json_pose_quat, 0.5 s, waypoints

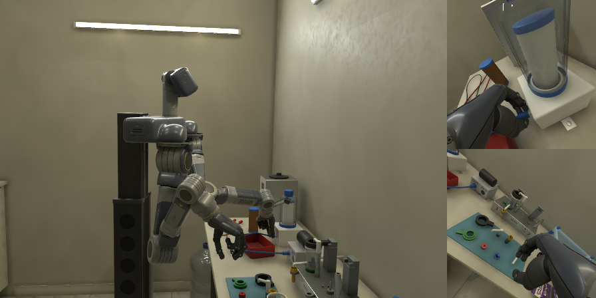R 272 -371 193, 1 0 -100, 99 16 1, 23, tips 15 28 124, 24 66 126, 7 66 125, -10 40 66, -21 40 59. L 472 242 49, 23 3 -97, 13 -99 0, 9, tips 14 -34 124, 24 -58 125, 7 -59 124, -10 -43 56, -22 -42 51. Base. Camera 274 -1431 622, -2 99 -10, 100 3 2
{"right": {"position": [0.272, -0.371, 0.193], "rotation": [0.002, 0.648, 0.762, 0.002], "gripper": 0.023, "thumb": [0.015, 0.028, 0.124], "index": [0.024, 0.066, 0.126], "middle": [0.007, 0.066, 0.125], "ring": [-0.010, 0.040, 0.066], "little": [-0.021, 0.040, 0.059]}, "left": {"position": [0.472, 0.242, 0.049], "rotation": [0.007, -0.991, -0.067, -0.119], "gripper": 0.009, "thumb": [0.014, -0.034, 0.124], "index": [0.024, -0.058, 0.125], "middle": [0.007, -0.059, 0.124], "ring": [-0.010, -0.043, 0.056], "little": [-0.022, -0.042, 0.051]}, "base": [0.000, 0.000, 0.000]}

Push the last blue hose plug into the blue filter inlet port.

{"right": {"position": [0.272, -0.371, 0.192], "middle": [0.007, 0.065, 0.125]}, "left": {"position": [0.477, 0.242, 0.045], "rotation": [0.006, -0.991, -0.064, -0.120], "gripper": 0.000, "thumb": [0.021, -0.071, 0.105], "index": [0.020, -0.039, 0.116], "middle": [0.006, -0.042, 0.115], "ring": [-0.011, -0.043, 0.056], "little": [-0.021, -0.041, 0.051]}}
